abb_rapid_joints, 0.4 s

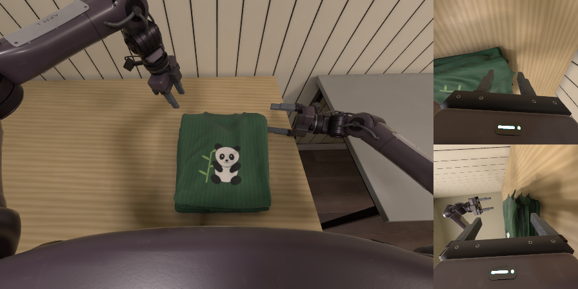R joints 31 60 -48 81 -35 52 -55, 537 -196 109, 26 96 -13, -3 -13 -99, 110. L joints 93 32 -87 76 -83 8 32, 580 127 169, 5 -22 -97, 97 -21 10, 52. Torso joints 709. Base. Head 0 58. Camera 125 -1 605, 53 0 -85, 0 -100 0
T_ROB_R: MoveAbsJ [31.5,59.5,-48.0,81.5,-35.1,51.6,-55.3], vmax, fine, tool0;
T_ROB_R: g_MoveTo 110.0;
T_ROB_L: MoveAbsJ [92.9,32.1,-87.3,76.2,-83.3,8.5,32.5], vmax, fine, tool0;
T_ROB_L: g_MoveTo 52.0;
Set_torso [709.3];
Set_base [0.0,0.0,0.0];
Set_head [-0.1,58.0];

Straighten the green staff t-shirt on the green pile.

T_ROB_R: MoveAbsJ [31.3,59.6,-47.9,81.7,-34.9,51.5,-55.3], vmax, fine, tool0;
T_ROB_L: MoveAbsJ [99.2,22.6,-98.9,70.2,-83.7,11.8,44.0], vmax, fine, tool0;
T_ROB_L: g_MoveTo 46.0;
Set_base [-0.1,0.0,0.0];
Set_head [-0.3,57.9];
